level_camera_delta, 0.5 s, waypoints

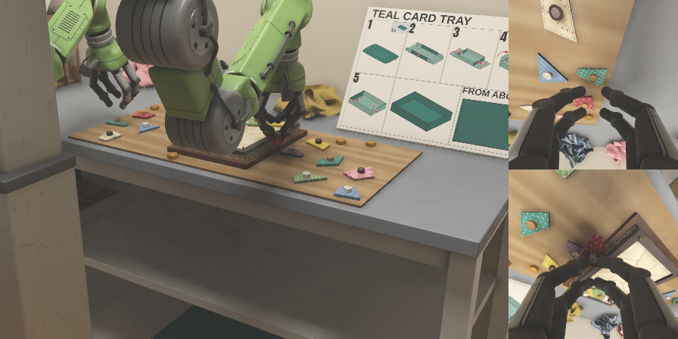R 45 398 1272, -5 94 34, -99 0 -14, 10, tips 18 -13 146, 18 14 146, -18 7 146, -18 -7 146. L -316 411 1505, 15 94 31, -90 -1 44, 22, tips 19 19 147, 18 -19 147, -18 -18 146, -18 18 146. Base. Camera 476, 0 37 93, 100 0 0

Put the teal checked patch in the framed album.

R494501604501518500496t500502499i500498500m500497499r500502499 L500500501500499500501t500501500i500500500m500500500r500500500 B500500500
